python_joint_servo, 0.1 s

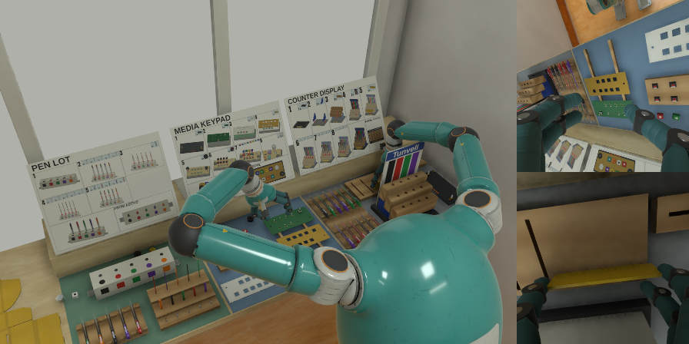R joints 92 62 -104 57 -67 68 -77, 567 -427 41, -5 -2 -100, -7 -100 2, 118, tips 0 -72 146, 12 71 145, -12 53 148. L joints 109 85 -91 117 125 -56 -65, 421 160 235, 1 -50 -86, 34 82 -47, 50, tips 0 34 145, 12 -33 147, -12 -32 146. Torso joints 462. Base. Camera -508 685 1259, 70 -35 -63, -44 -90 0
right.servo_j([1.613, 1.090, -1.810, 0.990, -1.173, 1.182, -1.351])
right.gripper.move(0.118)
right.move_thumb(0.000, -0.072, 0.146)
right.move_index(0.012, 0.071, 0.145)
right.move_middle(-0.012, 0.053, 0.148)
left.servo_j([1.897, 1.475, -1.585, 2.036, 2.180, -0.982, -1.133])
left.gripper.move(0.050)
left.move_thumb(0.000, 0.034, 0.145)
left.move_index(0.012, -0.033, 0.147)
left.move_middle(-0.012, -0.032, 0.146)
torso.move(0.462)
base.move(0.000, 0.000, 0.000)

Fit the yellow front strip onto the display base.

right.servo_j([1.626, 1.100, -1.810, 1.003, -1.177, 1.192, -1.345])
right.gripper.move(0.103)
right.move_thumb(0.000, -0.064, 0.148)
right.move_index(0.012, 0.054, 0.149)
left.servo_j([1.897, 1.477, -1.585, 2.036, 2.180, -0.983, -1.133])
left.move_index(0.012, -0.032, 0.146)
left.move_middle(-0.012, -0.033, 0.146)
